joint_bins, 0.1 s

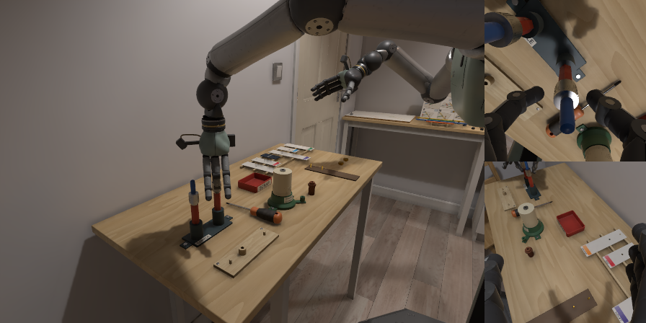R joints 8 59 14 133 -69 6 164, 486 -208 1116, 49 71 -51, 84 -55 4, 126, tips 0 -75 145, 23 74 147, 0 74 147, -23 74 147. L joints 102 31 -125 65 -67 21 -108, 651 325 933, 0 0 -100, 61 -79 0, 43, tips 0 31 145, 23 -99 133, 0 -30 147, -23 -101 131. Torso joints 766. Base. Camera 250 885 1238, 47 -82 -34, -87 -49 -1

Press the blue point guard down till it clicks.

128 128 128 128 128 128 128 255 128 128 128 128 128 128 128 128 128 128 128 128 123 127 128 125 132 127 128 90 128 128 128 128 128 128 128 128 128 128 128 128 128 128 128 128
